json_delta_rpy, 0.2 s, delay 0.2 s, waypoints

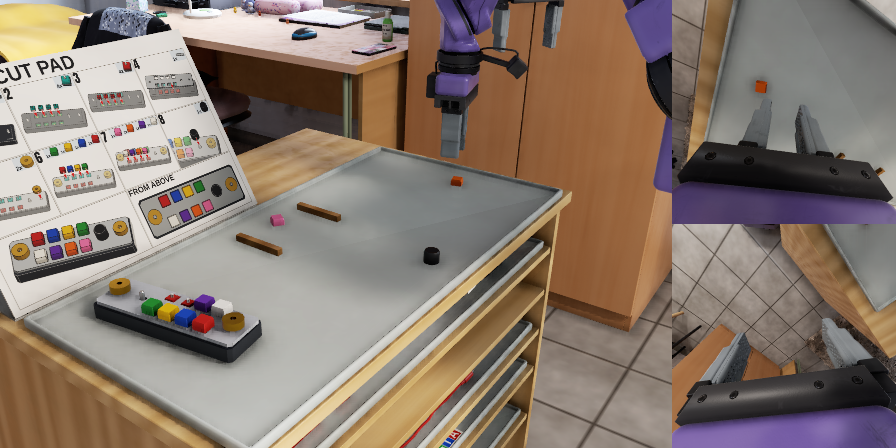R 501 -241 208, 0 0 -100, 50 87 0, 94. L 477 24 87, 0 1 -100, -33 94 1, 33. Base. Camera -89 970 469, 59 -68 -43, -76 -65 -1

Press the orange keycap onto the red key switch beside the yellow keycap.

{"right": {"position": {"x": 0.6, "y": 0.7, "z": -1.0}}, "left": {"position": {"x": 7.2, "y": -36.0, "z": -36.0}, "rotation": {"roll": -0.5, "pitch": -0.4, "yaw": 0.1}}}
